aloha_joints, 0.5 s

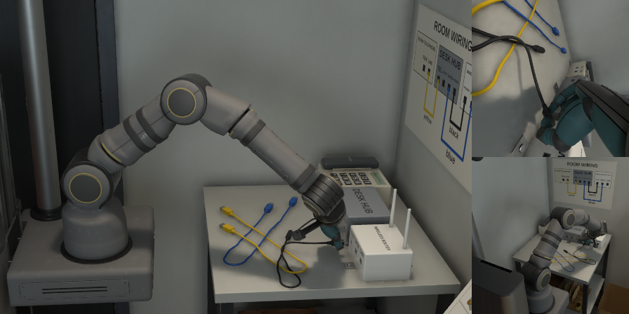R joints 8 41 -13 87 -117 -61 26, 571 -29 30, 44 1 -90, -3 100 0, 3, tips 15 27 90, 15 48 92, 6 37 55. Torso joints 517. Base. Camera 220 -1265 767, 9 92 -39, 100 -9 2
[0.138, 0.718, -0.220, 1.515, -2.045, -1.073, 0.453, 0.04, 0.015, 0.027, 0.090, 0.015, 0.048, 0.092, 0.006, 0.037, 0.055, 0.517, 0.000, 0.000, 0.000]

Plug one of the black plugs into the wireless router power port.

[0.137, 0.755, -0.222, 1.450, -2.049, -1.084, 0.482, 0.00, 0.016, 0.030, 0.089, 0.016, 0.045, 0.091, 0.006, 0.037, 0.054, 0.517, 0.000, 0.000, 0.000]
